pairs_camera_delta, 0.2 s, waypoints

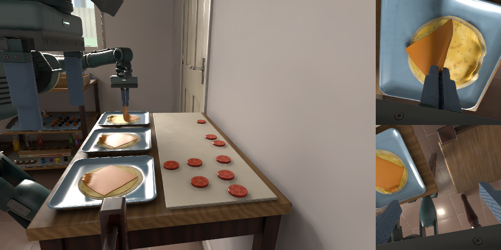R -179 -26 309, -4 95 31, 4 31 -95, 110. L -278 -97 1005, -4 95 31, -98 2 -19, 3. Base. Camera 310, 3 -95 -31

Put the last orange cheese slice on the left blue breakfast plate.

R: position x=+0 y=+0 z=+0 rotation rx=-0.2 ry=+0.2 rz=-0.5 | L: position x=-46 y=+44 z=+4 rotation rx=-0.1 ry=-0.1 rz=+0.0 grip=-3 | base forward=+1 left=+0 turn_left=+0.0
